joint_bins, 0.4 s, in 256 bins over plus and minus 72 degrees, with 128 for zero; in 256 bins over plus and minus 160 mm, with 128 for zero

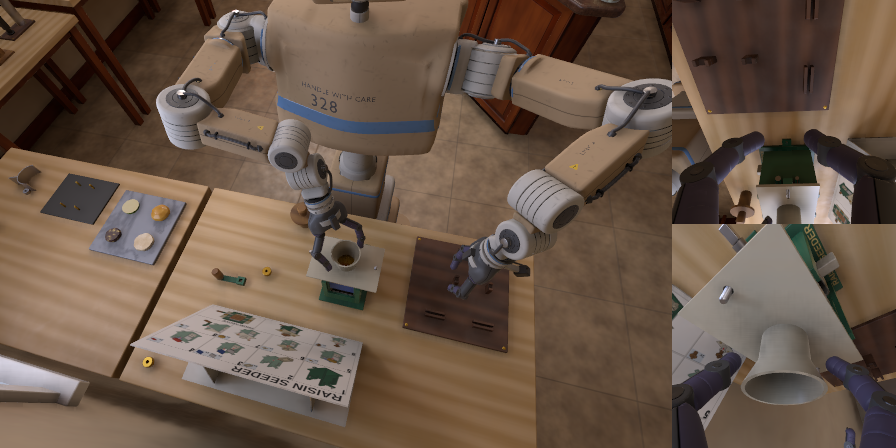R joints 98 1 -98 100 -61 -15 45, 394 56 156, 30 38 -87, -78 62 0, 77, tips 0 -47 146, 0 47 147. L joints 120 48 -123 103 -65 25 -35, 395 310 176, 0 -23 -97, 100 1 -1, 35, tips 0 26 146, 0 -26 147. Torso joints 576. Base. Camera 706 153 913, -45 -16 -88, -26 97 -4

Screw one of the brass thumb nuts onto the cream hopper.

139 140 134 142 121 138 137 118 128 139 128 128 118 128 128 128 128 128 128 128 128 73 128 128 128 128 128 128 128 128 128 128
